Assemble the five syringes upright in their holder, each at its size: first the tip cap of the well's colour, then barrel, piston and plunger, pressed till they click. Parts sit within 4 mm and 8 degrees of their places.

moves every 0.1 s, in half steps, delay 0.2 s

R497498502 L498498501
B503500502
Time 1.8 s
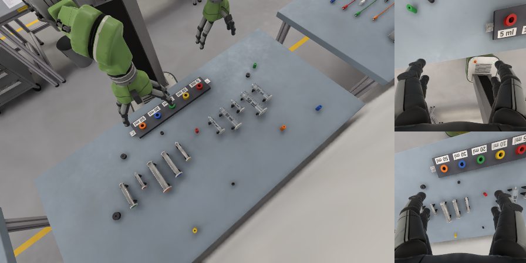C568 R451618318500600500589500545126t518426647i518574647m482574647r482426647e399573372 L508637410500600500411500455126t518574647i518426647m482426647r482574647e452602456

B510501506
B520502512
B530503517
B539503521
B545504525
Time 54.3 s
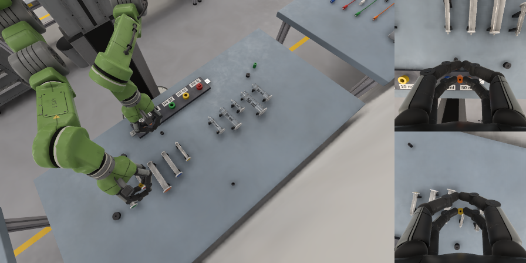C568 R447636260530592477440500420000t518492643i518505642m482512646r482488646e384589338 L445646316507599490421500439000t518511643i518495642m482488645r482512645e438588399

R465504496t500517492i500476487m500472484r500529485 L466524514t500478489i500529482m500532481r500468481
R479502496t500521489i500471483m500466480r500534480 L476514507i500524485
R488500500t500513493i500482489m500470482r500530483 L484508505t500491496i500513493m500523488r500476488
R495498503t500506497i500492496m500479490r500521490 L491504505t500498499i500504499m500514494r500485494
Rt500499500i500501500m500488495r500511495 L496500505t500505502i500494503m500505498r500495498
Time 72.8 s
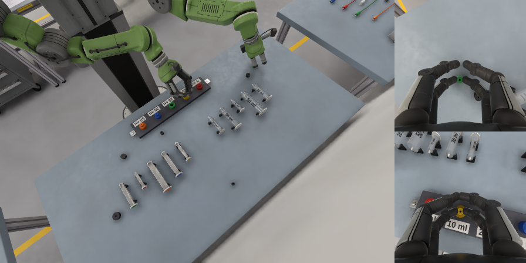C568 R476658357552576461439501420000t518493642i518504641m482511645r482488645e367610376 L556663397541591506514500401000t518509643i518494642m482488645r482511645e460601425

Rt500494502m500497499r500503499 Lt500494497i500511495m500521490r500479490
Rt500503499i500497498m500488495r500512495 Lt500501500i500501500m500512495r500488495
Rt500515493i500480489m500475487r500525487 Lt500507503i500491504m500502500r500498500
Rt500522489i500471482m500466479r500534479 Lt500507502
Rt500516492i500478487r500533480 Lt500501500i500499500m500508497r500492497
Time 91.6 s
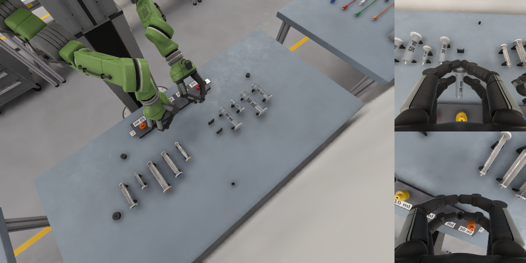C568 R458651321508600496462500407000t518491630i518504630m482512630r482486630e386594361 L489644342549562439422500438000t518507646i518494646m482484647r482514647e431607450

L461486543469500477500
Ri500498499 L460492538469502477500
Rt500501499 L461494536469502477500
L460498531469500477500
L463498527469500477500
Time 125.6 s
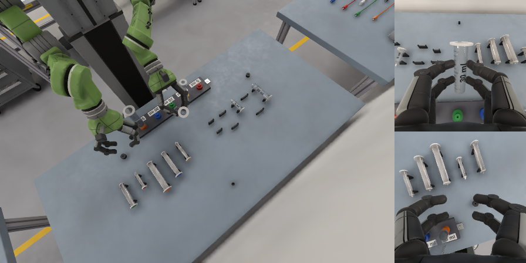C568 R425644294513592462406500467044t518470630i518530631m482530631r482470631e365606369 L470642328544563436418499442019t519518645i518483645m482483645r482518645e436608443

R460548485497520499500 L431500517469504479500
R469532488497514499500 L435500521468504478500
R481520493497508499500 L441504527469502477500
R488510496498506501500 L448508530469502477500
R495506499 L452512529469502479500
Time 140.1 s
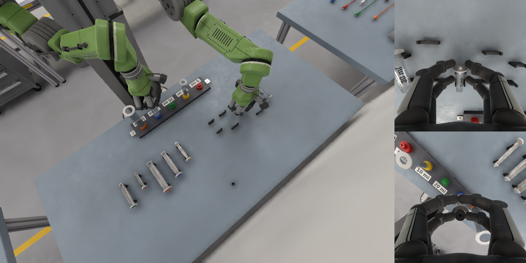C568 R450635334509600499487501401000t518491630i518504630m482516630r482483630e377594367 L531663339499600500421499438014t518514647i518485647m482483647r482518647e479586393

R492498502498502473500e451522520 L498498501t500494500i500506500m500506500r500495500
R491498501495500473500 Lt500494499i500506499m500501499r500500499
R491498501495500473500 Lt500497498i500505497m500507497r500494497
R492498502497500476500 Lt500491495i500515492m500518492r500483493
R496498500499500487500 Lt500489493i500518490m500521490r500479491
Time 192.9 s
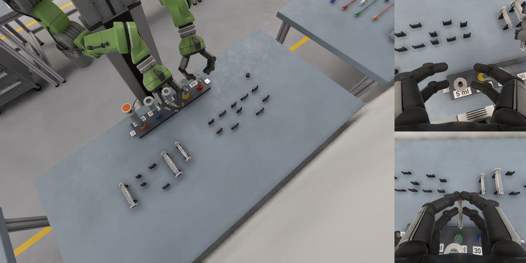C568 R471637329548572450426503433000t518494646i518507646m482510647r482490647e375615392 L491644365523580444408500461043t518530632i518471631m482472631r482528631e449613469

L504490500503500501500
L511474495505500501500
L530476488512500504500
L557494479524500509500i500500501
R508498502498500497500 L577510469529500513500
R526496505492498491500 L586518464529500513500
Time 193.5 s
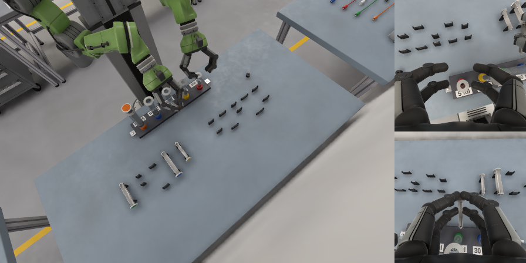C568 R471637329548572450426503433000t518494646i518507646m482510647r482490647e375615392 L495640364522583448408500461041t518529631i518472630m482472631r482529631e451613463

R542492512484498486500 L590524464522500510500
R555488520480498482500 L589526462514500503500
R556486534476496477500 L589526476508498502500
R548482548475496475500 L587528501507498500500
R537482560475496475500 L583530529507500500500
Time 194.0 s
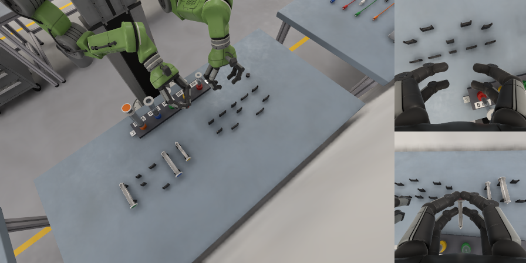C568 R478636330553565445426503432000t518494646i518507646m482510647r482490647e375616391 L515645356513593466408499462041t518529631i518472631m482472631r482529631e467610436

R527482568474496476500 L573530554508500502500
R519484573474496476500 L564528571511500503500
R511488575476496477500 L558526579512500504500
R504494575476496477500 L548524574512500504500
R497500575475496475500 L536520562511498503500
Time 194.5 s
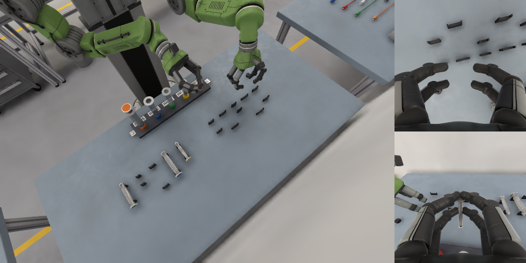C568 R490630346567535434429502429000t518494646i518507646m482510647r482490647e371618390 L539654364510596475408500462041t518529631i518472631m482472631r482529631e477608431

R493502570476496477500 L521516546508498502500
R493502558481496481500 L507510531505500501500
R493502542487498487500 L497506518504500500500
R494500529490498492500 L492502510
R494500518494498494500 L493502504
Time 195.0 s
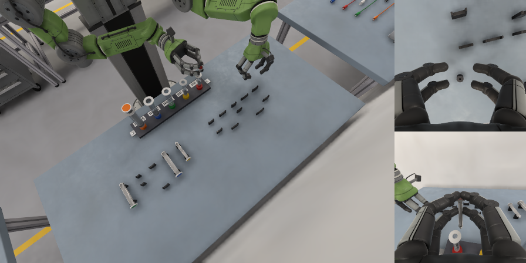C568 R490629365573507433432501426000t518494646i518507646m482510647r482490647e370620388 L547660379506598483408499461041t518529631i518472631m482472631r482529631e481607434

R496500509495500496500
hold
R498500501
hold
hold
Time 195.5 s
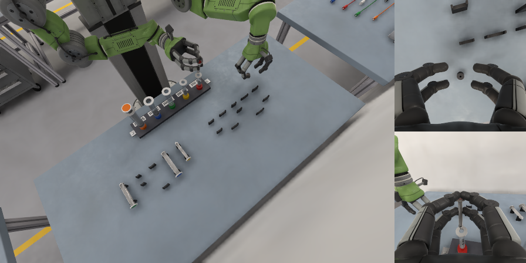C568 R489629370574500433433501426000t518494646i518507646m482510647r482490647e371620387 L547660380507598484408500461041t518529631i518472631m482472631r482529631e480607434

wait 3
R497506499503500505500 L497516502t500497500i500503500m500503500r500497500
R499514498505498509500 L496534500t500495500i500505500m500505500r500495500
R497514499504498507500 L496538500i500505500m500505500r500495500
R497510502 L497530502t500497500i500505500m500505500r500495500
R497506502 L498518501t500498500i500505500m500505500r500495500
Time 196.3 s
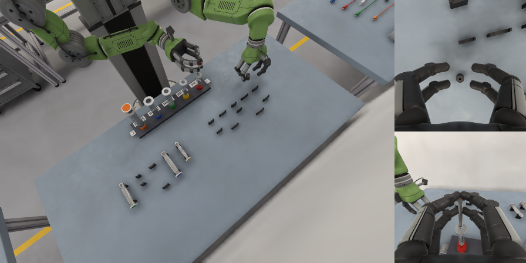C568 R490631369574504433433500425000t518494646i518507646m482510647r482490647e370620387 L546665380507599484408500461034t518525631i518475631m482475631r482525630e479608434

R498506501499500498500 L498508501t500498500i500505500m500505500r500495500
R497506499497502495500 L498502501t500497500i500505500m500505500r500495500
R497508499492502491500 Lt500496500i500505500m500505500r500495500
R495512503487500487500 Lt500496500i500505500m500505500r500495500
R491518508486500485500 Lt500496500i500505500m500505500r500495500
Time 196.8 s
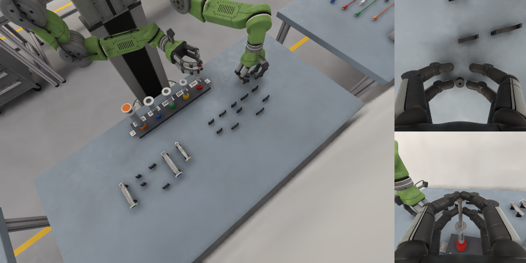C568 R489633369574502433433500426000t518494646i518507646m482510647r482490647e371620387 L546669380507599484408500461023t518521631i518482631m482482631r482518630e479610435

R489522509486500485500 Lt500496500i500505500m500502500r500498500
R489526509487500487500 Lt500496500i500505500m500500499r500501500
R493520507492498491500 Lt500495499i500505499m500500499
R497510502 Lt500495499i500506499
R497504499 Lt500496500i500505500
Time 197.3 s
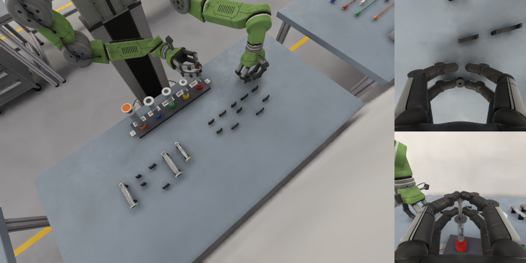C568 R488639371573485434433499426000t518494646i518507646m482510647r482490647e373621388 L546669380507598484408500461009t518515631i518490631m482485631r482516631e479610435

Lt500496500i500504500r500499500
Lt500496500
Lt500496500
Lt500496500
Lt500498500
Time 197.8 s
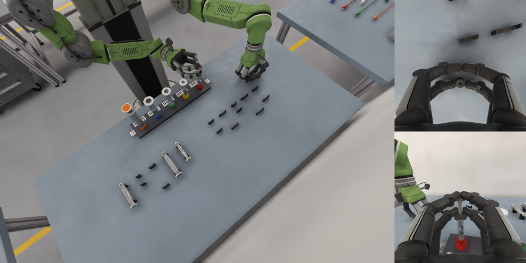C568 R487639371574484434433499425000t518494646i518507646m482510647r482490647e374622388 L546669380507598484408500461000t518509631i518495631m482485631r482516631e479610435

Lt500499498i500504497m500503498r500496498
hold
Rm500508500r500492500 Li500505498m500504499r500496498
Rm500506499r500494499
Rm500506499r500494499
Rm500507499r500493499
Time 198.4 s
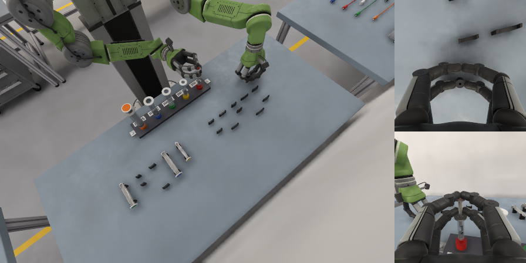C568 R487639371574484434433499425000t518494646i518507646m482511647r482489647e374622388 L546669380507598484408500461000t518508630i518495630m482485630r482515630e479610435

Rm500509500r500491500
Rm500510501r500490501
Rm500508501r500492501
hold
Li500503498
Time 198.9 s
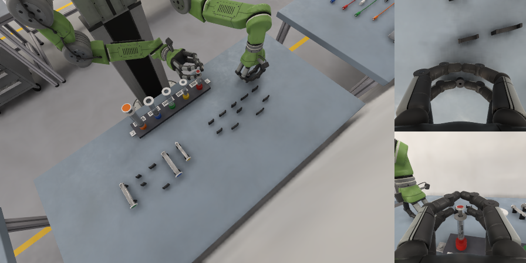C568 R487639371574484434433499425000t518494646i518507646m482523646r482477646e374622388 L546669380507598484408500461000t518508631i518496631m482486631r482515630e479610435

hold
hold
R502510499
R504520495
R502522496 Lt500499499
R499518498
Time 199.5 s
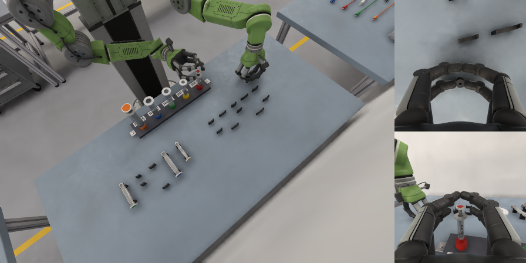C568 R488640371574484434433499425000t518494646i518507646m482527647r482472647e374622388 L546669380507598484408500461000t518508631i518496631m482486631r482515630e479610435

R498518501 Li500502499
R498518501
R497520499
R495522499
R495522499501502502500
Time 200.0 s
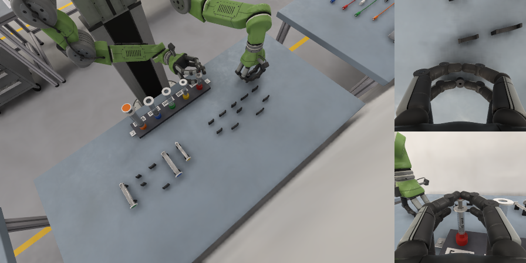C568 R489645371574483434433500425000t519494646i518507646m482527647r482472647e377622390 L546669380507598484408500461000t518509631i518496631m482486631r482515630e479610435

R495518496
R495504496
R495486496
R496466498
R496448500
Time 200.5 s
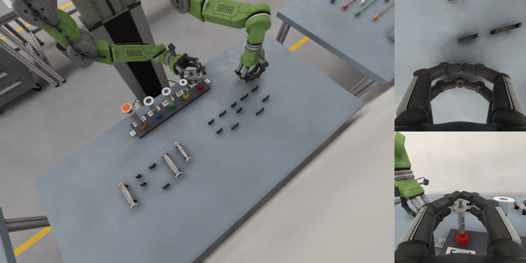C568 R489645371573483434433500426000t519494646i518507646m482527647r482472647e378622390 L546669381507598484408500461000t518509631i518496631m482486631r482515630e479610435

R497446502
R497456502
R497474502
hold
hold
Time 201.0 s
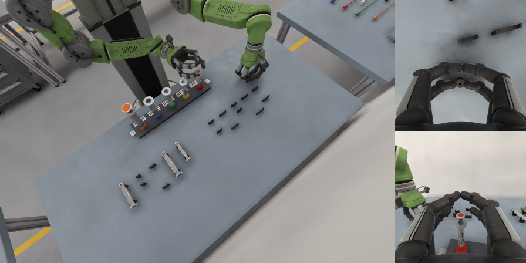C568 R488635370573484434433500426000t519494646i518507646m482527647r482472647e373621388 L546669380507598484408500461000t518509631i518496631m482486631r482515630e479610435

hold
R497500499
R498496497t500489501i500509501m500489500r500511500
R500484481506500506500t500484501i500515501m500495500r500505500
R505468462513502513500t500480500i500520500m500502499r500498499 L497496499
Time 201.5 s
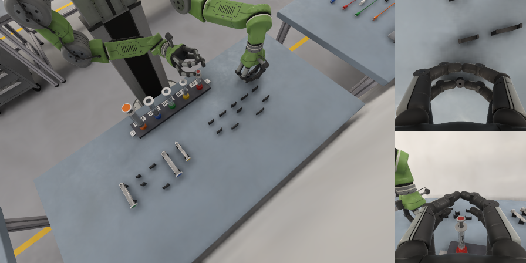C568 R488634370573484434433500426000t519494646i518507646m482527647r482472647e373621388 L546669380507599484408500461000t518509631i518496631m482486631r482515630e479610435

R509454438520504518500t500484500i500517500m500510500r500491500 L489478497501496502500
R510448421526504524500r500492500 L477458493502490503500
R507458411527502525500t500496500m500505500 L459442487506482506500
R500472411529502524500 L442436482511472510500
R494488410530504526500 L433434478512468512500
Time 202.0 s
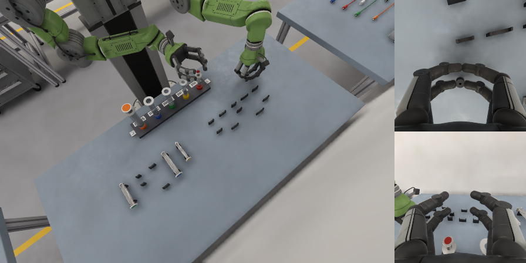C568 R491626357572503431431501428043t519470647i518529647m482529647r482471647e369619389 L544665380506599485409499458000t518509631i518496631m482486631r482515630e478609435

R490502407528504527500 L427438477512468512500
R488512404528504527500 L423444474511470510500
R485518406528504527500 L418450470509472511500
R483524407530504526500 L412458467509476511500
R482528405530504526500 L408464465508480509500t500499499
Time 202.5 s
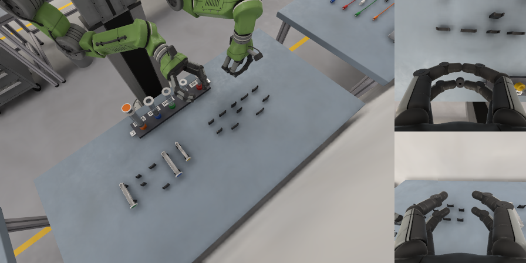C568 R490625332566538435429503430045t519469647i518530647m482531647r482470647e375616391 L526648374501600495424497435000t518509631i518496631m482486631r482515630e474604432

R481530404528504527500e573492451 L408472465507484507500e478468490
R481532404529504529500e573486439 L407478463504486507500
R479534405529504529500 L406482461504488507500i500501498
R476534407528504527500 L406484461504488507500
R474534408528504527500 L405486460504486507500
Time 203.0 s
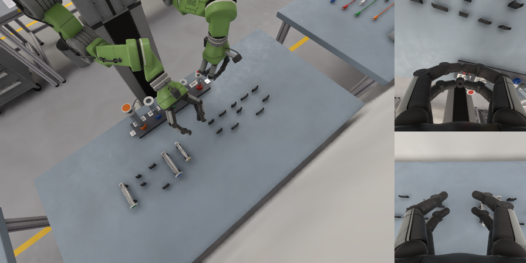C568 R485634307550568447426503433045t519469647i518530647m482531647r482470647e392613381 L503640365495600500437497422000t518509630i518496631m482486631r482515630e469598429

R472532409528504527500 L407488459504482507500i500502499
R463530417528504527500 L407492459507480507500
R455528427526504527500e525472449 L411494458507480507500e485456472
R454524451524504523500 L424496464505482509500
R459520471519504519500 L438496472502484508500
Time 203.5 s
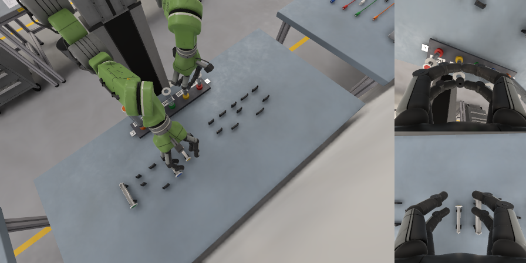C568 R477644282529590468423502436045t519469647i518530647m482531647r482469647e408602358 L478637353490599504450498414000t518509630i518496630m482486631r482515630e464596422

R475520490513502513500 L456498482501488506500
R490522499508502509500 L473498491502492503500
R499514503 L488498496501494502500t500498499
R502506503502500503500e505500497 L496500500e501490497
hold
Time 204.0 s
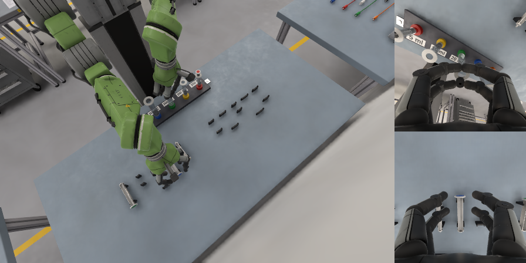C568 R469651275514597482421500438045t519469647i518530647m482531647r482469647e412596347 L463636346484599507461500408000t518509630i518496630m482486631r482515630e461591417

L499498503
hold
hold
Li500503499
hold
hold
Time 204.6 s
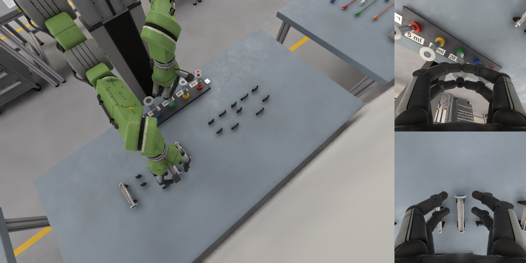C568 R469652275513598483421500438045t519469647i518530647m482531647r482469647e413596346 L462636346484598507462500407000t518509630i518496630m482486631r482515630e461590417

hold
hold
R500498504
Re499480503 Li500502499
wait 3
R497518502t500503500i500497500m500497500r500503500 L504506500
R497536502t500505500i500495500m500495500r500505500 L511514498498500501500
